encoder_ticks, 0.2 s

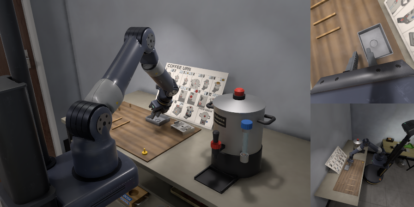R joints -15 63 71 49 45 -105, 582 267 846, 4 56 -83, 100 -8 -1, 27. Torso joints 541. Base. Camera -324 -720 1460, 63 68 -38, 72 -70 -6
1872,2767,2855,2601,2558,852,27,541,0,0,2048

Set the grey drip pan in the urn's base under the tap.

1866,2793,2805,2578,2599,836,27,541,0,0,2048
